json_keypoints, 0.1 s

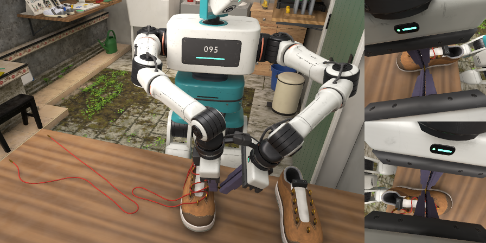R 518 46 93, -24 10 -97, 97 1 -24, 4. L 516 80 87, -21 -45 -87, -97 -1 24, 4. Base. Camera 1118 31 695, -83 -11 -54, -14 99 1
{"right": {"points": [547.3, 33.9, 209.1, 506.7, 45.9, 96.2, 529.9, 46.1, 90.4]}, "left": {"points": [541.4, 133.3, 191.9, 504.8, 79.6, 90.3, 527.9, 80.0, 84.6]}, "base": [0.0, 0.0, 0.000]}

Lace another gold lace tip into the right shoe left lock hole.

{"right": {"points": [547.1, 33.6, 209.3, 508.5, 45.7, 95.8, 528.0, 45.9, 91.0]}, "left": {"points": [541.2, 133.0, 191.8, 497.5, 79.3, 92.0, 535.2, 79.9, 82.7]}, "base": [-0.1, 0.0, 0.000]}
